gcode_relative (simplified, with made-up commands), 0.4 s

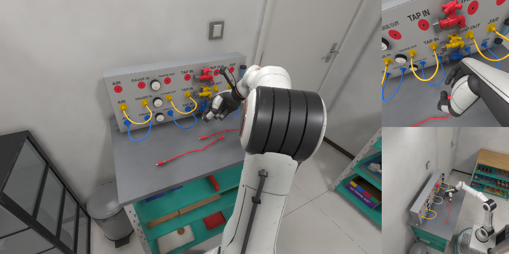R 606 -192 102, 3 71 -71, 83 -41 -38, 12, tips 25 43 155, 25 90 157, 9 62 106, -14 57 94, -30 55 85. Base. Head -23 38. Camera 20 121 586, 72 -31 -62, -40 -92 0

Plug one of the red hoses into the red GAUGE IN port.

G91 G1 X-20.9 Y-18.2 Z-36.0 A-12.1 B-10.5 C20.2 S11.7
